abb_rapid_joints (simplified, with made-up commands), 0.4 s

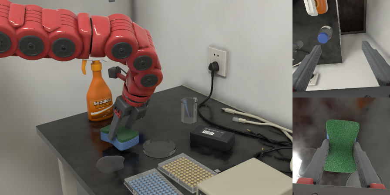R joints 68 20 -25 3 4 -32 61, 565 -275 47, -8 49 -87, 99 16 0, 45. L joints -5 37 -6 1 5 -37 18, 700 18 362, 0 0 -100, 0 100 0, 80. Torso joints 763. Camera 158 -1050 501, 50 78 -38, 83 -55 -4
T_ROB_R: MoveAbsJ [68.1,20.3,-24.9,2.8,4.1,-32.1,61.5], v10, fine, tool0;
T_ROB_R: g_MoveTo 44.5;
T_ROB_L: MoveAbsJ [-4.8,36.7,-6.2,0.7,4.5,-37.4,18.2], v10, fine, tool0;
T_ROB_L: g_MoveTo 80.0;
Set_torso [762.9];

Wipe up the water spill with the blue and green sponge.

T_ROB_R: MoveAbsJ [58.8,21.9,-16.6,1.6,7.5,-32.4,44.0], v150, fine, tool0;
T_ROB_R: g_MoveTo 42.7;
T_ROB_L: MoveAbsJ [-4.4,36.6,-6.5,0.6,4.7,-37.3,18.3], v10, fine, tool0;
Set_torso [763.7];
